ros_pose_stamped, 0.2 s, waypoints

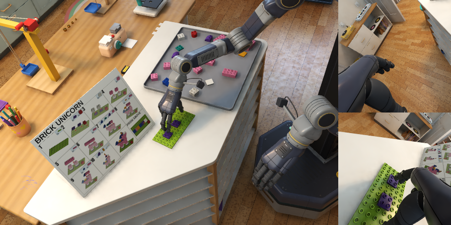R 603 -242 37, 4 3 -100, 89 46 5, 96, tips 15 -12 123, 24 105 124, 6 106 125, -10 40 66, -22 39 59. L 516 231 235, 0 0 -100, -100 0 0, 96, tips 15 12 123, 21 -106 124, 4 -106 125, -13 -107 122, -28 -104 102. Base. Camera 909 553 1139, -22 -59 -78, -86 49 -14
right_pose: {position: {x: 0.6025, y: -0.2419, z: 0.0373}, orientation: {x: 0.521, y: 0.853, z: 0.023, w: 0.012}}
right_gripper: {position: 0.0960}
right_thumb: {thumb_x: 0.0152, thumb_y: -0.0121, thumb_z: 0.1227}
right_index: {index_x: 0.0239, index_y: 0.1054, index_z: 0.1242}
right_middle: {middle_x: 0.0065, middle_y: 0.1062, middle_z: 0.1250}
right_ring: {ring_x: -0.0097, ring_y: 0.0405, ring_z: 0.0660}
right_little: {little_x: -0.0216, little_y: 0.0391, little_z: 0.0591}
left_pose: {position: {x: 0.5163, y: 0.2313, z: 0.2353}, orientation: {x: 0.707, y: -0.707, z: -0.001, w: 0.001}}
left_gripper: {position: 0.0960}
left_thumb: {thumb_x: 0.0151, thumb_y: 0.0120, thumb_z: 0.1231}
left_index: {index_x: 0.0211, index_y: -0.1057, index_z: 0.1242}
left_middle: {middle_x: 0.0040, middle_y: -0.1062, middle_z: 0.1253}
left_ring: {ring_x: -0.0125, ring_y: -0.1069, ring_z: 0.1215}
left_little: {little_x: -0.0281, little_y: -0.1044, little_z: 0.1022}
base: {forward: 0.0000, left: 0.0000, turn_left: 0.000}

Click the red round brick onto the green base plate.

right_pose: {position: {x: 0.6027, y: -0.2423, z: 0.0365}, orientation: {x: 0.521, y: 0.853, z: 0.023, w: 0.012}}
right_thumb: {thumb_x: 0.0146, thumb_y: -0.0125, thumb_z: 0.1224}
right_index: {index_x: 0.0238, index_y: 0.1064, index_z: 0.1242}
right_middle: {middle_x: 0.0066, middle_y: 0.1066, middle_z: 0.1248}
right_ring: {ring_x: -0.0098, ring_y: 0.0409, ring_z: 0.0651}
right_little: {little_x: -0.0214, little_y: 0.0393, little_z: 0.0597}
left_pose: {position: {x: 0.5164, y: 0.2313, z: 0.2352}, orientation: {x: 0.707, y: -0.707, z: 0.000, w: 0.000}}
